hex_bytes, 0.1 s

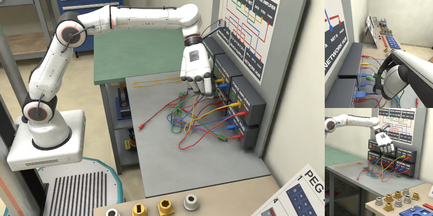R 170 600 830, 36 93 -8, -21 0 -98, 1, tips 25 50 155, 26 81 157, 9 64 88, -15 62 78, -32 60 71. Base. Camera 775, -2 62 78, 100 3 0

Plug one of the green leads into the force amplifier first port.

81381781984C811755FFF80281E7EE8077E67EC800800800800800800800800800800800800
